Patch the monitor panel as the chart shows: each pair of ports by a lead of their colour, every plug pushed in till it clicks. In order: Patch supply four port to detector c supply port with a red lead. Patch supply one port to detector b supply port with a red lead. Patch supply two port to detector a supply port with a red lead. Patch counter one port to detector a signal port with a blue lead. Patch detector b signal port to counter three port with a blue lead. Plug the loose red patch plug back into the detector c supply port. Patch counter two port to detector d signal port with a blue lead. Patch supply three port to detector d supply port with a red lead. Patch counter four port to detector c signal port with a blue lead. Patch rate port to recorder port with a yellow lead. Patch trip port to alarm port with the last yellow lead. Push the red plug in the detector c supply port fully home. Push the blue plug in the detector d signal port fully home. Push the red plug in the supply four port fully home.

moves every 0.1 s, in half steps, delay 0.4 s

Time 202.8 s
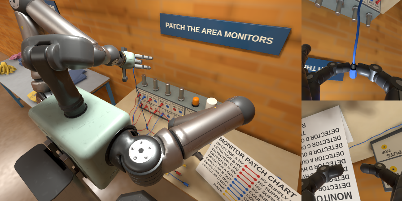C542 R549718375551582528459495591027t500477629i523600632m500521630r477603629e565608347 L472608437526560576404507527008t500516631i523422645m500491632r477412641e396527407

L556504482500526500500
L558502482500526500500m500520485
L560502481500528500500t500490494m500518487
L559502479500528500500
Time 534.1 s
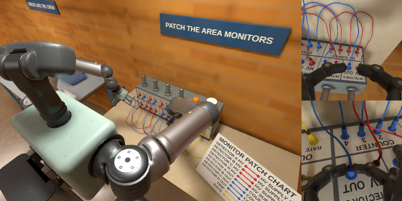C542 R530726451518583553417484554005t500485630i523578645m500507631r477578645e543621357 L443696463519593532414500551017t500518629i523400631m500484630r477397629e363599451

R499498496t500500501m500499500
R497500494t500499500m500501500
R497498494
R495492493t500499499m500502500
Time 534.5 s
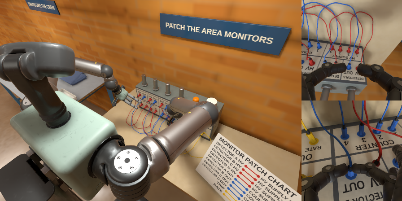C542 R530726451519583553417484554005t500485630i523578645m500507631r477578645e543621357 L443696463519593532414500551017t500518629i523400631m500484630r477397629e363599451

R492484489t500498499m500502500
R492478487t500495499i500502499m500505500r500502499e504484499
R494478487i500512494m500509500r500512493e504482499
R494482487t500498500i500517491m500507500r500517491
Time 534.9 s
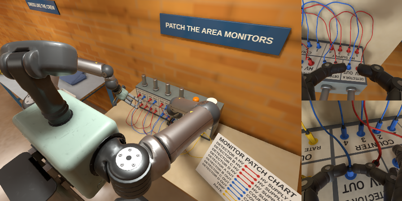C542 R530726451519582554417484554007t500483630i523578645m500508631r477578645e544621356 L443696463519593532414500551017t500518629i523400631m500484630r477397629e363599451

R494484489t500501500i500514492r500516490
R497490492i500513491r500513491
Ri500509493r500505496
Ri500507494
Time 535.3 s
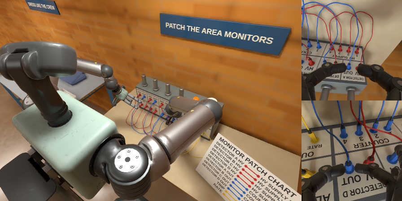C542 R528722449519582554417484553017t500480630i523584642m500514631r477584642e545618355 L443696463519593532414500551017t500518629i523400631m500484630r477397629e362599451

Rt500501500r500504496
R499498494i500502498r500504497
R491492483i500504497
R481484471
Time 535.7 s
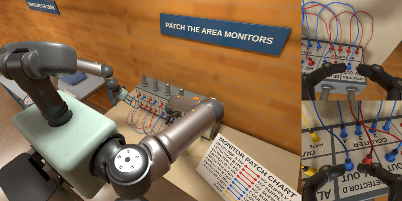C542 R527720448519582554417484553018t500481629i523600632m500516631r477599633e546616355 L443696463519593532414500551017t500518629i523400631m500484630r477397629e363599451

R468484459i500502498
R459492450e507494493
R454502447e505500495
R456510445e501508496
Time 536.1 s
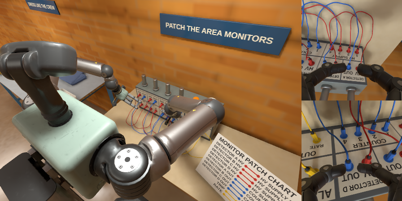C542 R526719446519582554417484553017t500481629i523601630m500516631r477601630e546616354 L443696463519593532414500551017t500518629i523400631m500484630r477397629e363599451

R463514454
R471512464
R484504480
R497500492
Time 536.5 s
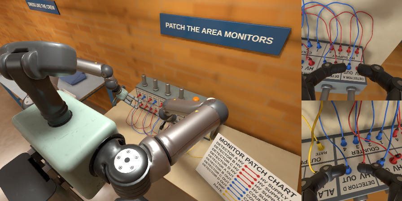C542 R517718435519582554417484553017t500481629i523602629m500516631r477602629e548615352 L443696463519593532414500551017t500518629i523400631m500484630r477397629e363599451

hold
hold
B500501500
B500508500
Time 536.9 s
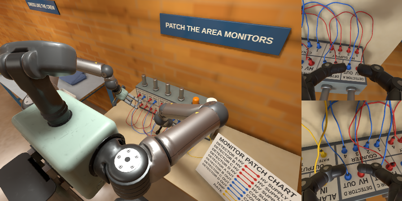C542 R512720430519582554417484553017t500481629i523602629m500516631r477602629e548617351 L443696463519593532414500551017t500518629i523400631m500484630r477397629e363599451

B500519500
B500533500
B499544500
L487502506500500498500 B499552501
B499555501
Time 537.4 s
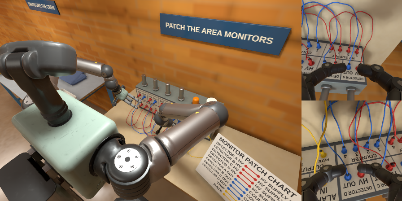C542 R512721430518582554417484553017t500481629i523602629m500516631r477602629e547617352 L443696463519593532414500551017t500518629i523400631m500484630r477397629e362599452

B499553500
B499548500
B500540500
B500527500
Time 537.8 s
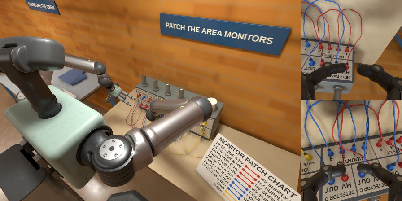C542 R497721440518582554417484553017t500481629i523602629m500516631r477602629e533617362 L428696474519593532414500551017t500518629i523400631m500484630r477397629e347599462

B500514500
hold
hold
hold
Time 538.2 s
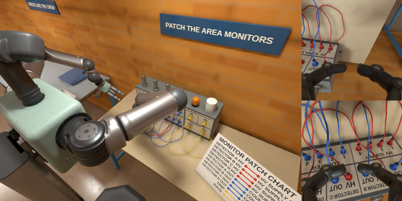C542 R479720453519582554417484553017t500481629i523602629m500516631r477602629e516617374 L409696486519593532414500551017t500518629i523400631m500484630r477397629e330599474

hold
hold
R494498501
hold
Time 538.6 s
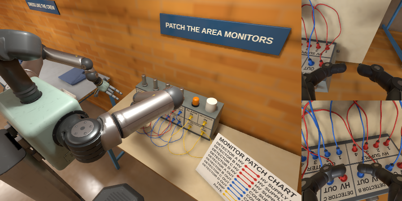C542 R477721454519582554417484553017t500481629i523602629m500516631r477602629e513617375 L408696488519593532414500551017t500518629i523400631m500484630r477397629e328599476

hold
hold
R505514505
R507532519
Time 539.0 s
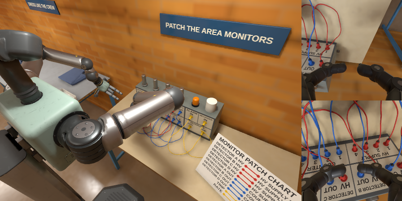C542 R476720455519582554417484553017t500481629i523602629m500516631r477602629e513617376 L407696488519593532414500551017t500518629i523400631m500484630r477397629e327599476

R509550531
R513558538
R515558538e468536526
R514552536
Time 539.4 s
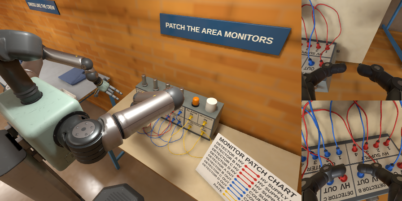C542 R477722455519582554417484553017t500481629i523602629m500516631r477602629e513618376 L408696488519593532414500551017t500518629i523400631m500484630r477397629e327599476

R514544536
R514536534
R512532534
R510530533
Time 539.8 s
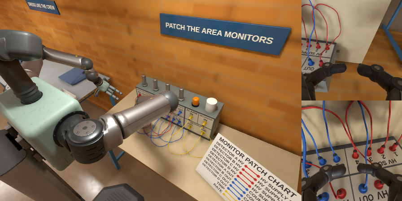C542 R479734463519582553417484554017t500481629i523602629m500516631r477602629e507625381 L407696488519593532414500551017t500518629i523400631m500484630r477397629e327599476

R505522530
R499516527500500500500
R496510523
R495508517
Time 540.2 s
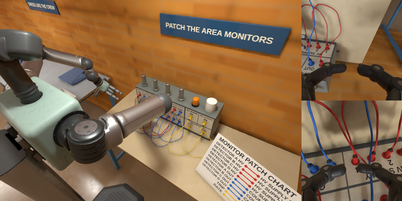C542 R482743472519582554417484553017t500481629i523602629m500516631r477602629e501632385 L407696488519593532414500551017t500518629i523400631m500484630r477397629e327599476

hold
hold
R500498498m500501499
hold
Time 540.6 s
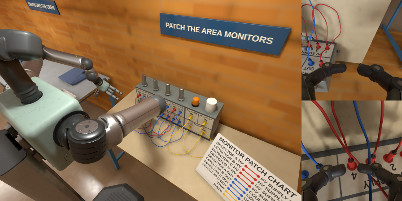C542 R482747478519582553417484553017t500481629i523602629m500516631r477602629e495637388 L407696488519593532414500551017t500518629i523400631m500484630r477397629e327599476

hold
hold
Rm500500501
hold
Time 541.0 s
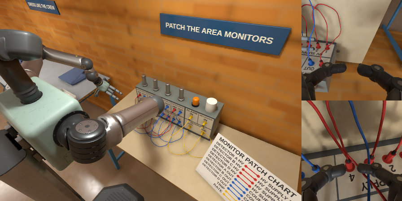C542 R482748480519582554417484553017t500481629i523602629m500516631r477602629e493637389 L407696488519593532414500551017t500518629i523400631m500484630r477397629e327599476

hold
R505506503
R510512510
R512516512
R512516510
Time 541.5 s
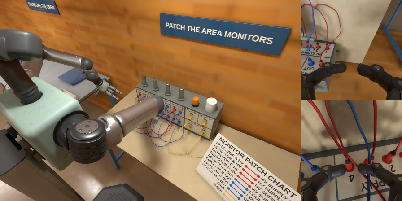C542 R482748480519582554417484553018t500481629i523602629m500517631r477602629e493638389 L407696488519593532414500551017t500518629i523400631m500484630r477397629e327599476

R507514507
R504512501
R504506497
hold
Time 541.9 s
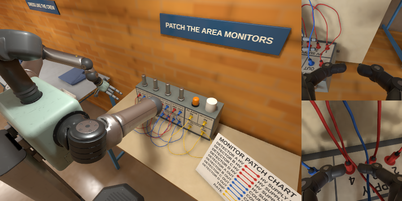C542 R483751482519582554417484553018t500481629i523602629m500517631r477603629e491640389 L407696488519593532414500551017t500518629i523400631m500484630r477397629e327599476

hold
Rt500504500m500496500
Rt500505500m500495500
Rm500495500
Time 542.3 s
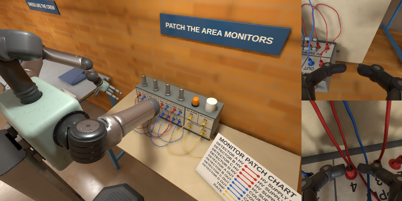C542 R484753484519582554417484553018t500481629i523602629m500517631r477603629e488643390 L407696488519593532414500551017t500518629i523400631m500484630r477397629e327599476

Rt500500499m500495500
Rm500495500
Rt500499499m500494499
Rm500494499
Rm500497499
